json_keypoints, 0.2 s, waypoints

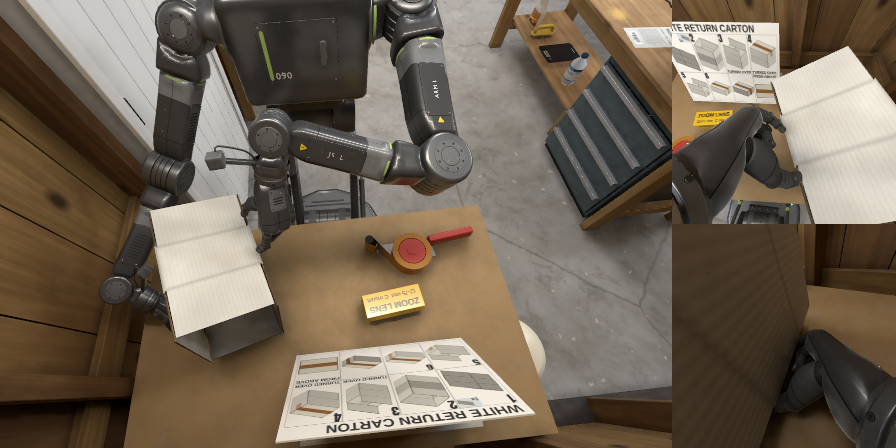R 473 -306 17, -28 65 -71, 92 40 0, 49, tips 15 3 124, 15 90 125, 6 44 74, -10 40 66, -22 39 59. L 378 -123 283, -5 -55 -83, -87 -39 31, 46, tips 15 -3 124, 18 -86 126, 6 -44 74, -10 -40 66, -22 -39 60. Base. Camera 677 61 874, -46 -2 -89, 5 100 -4
{"right": {"points": [507.2, -383.5, 101.9, 441.5, -319.8, 17.0, 504.8, -292.1, 16.8], "thumb": [15.4, 3.0, 124.2], "index": [15.3, 90.4, 125.3], "middle": [6.1, 43.7, 74.0], "ring": [-9.5, 39.8, 66.0], "little": [-21.7, 39.3, 59.0]}, "left": {"points": [384.7, -56.9, 382.9, 349.7, -135.8, 293.2, 407.1, -110.1, 272.6], "thumb": [14.8, -3.4, 123.9], "index": [17.6, -85.6, 125.7], "middle": [6.0, -43.6, 73.9], "ring": [-9.6, -39.9, 66.2], "little": [-21.6, -38.9, 59.6]}, "base": [0.0, 0.0, 0.000]}

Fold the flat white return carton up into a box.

{"right": {"points": [508.2, -382.7, 100.6, 442.4, -319.4, 15.5, 504.7, -291.6, 15.4], "index": [16.6, 89.5, 125.6], "middle": [6.1, 43.8, 74.0], "ring": [-9.5, 39.7, 66.0], "little": [-21.4, 39.3, 58.1]}, "left": {"points": [386.8, -58.3, 371.4, 345.2, -138.2, 284.1, 407.9, -110.2, 259.2], "thumb": [14.5, -3.7, 123.9], "index": [10.4, -102.5, 123.0], "middle": [6.0, -43.6, 74.0], "ring": [-9.6, -40.7, 65.5], "little": [-21.3, -39.1, 58.7]}, "base": [0.7, -0.4, 0.000]}
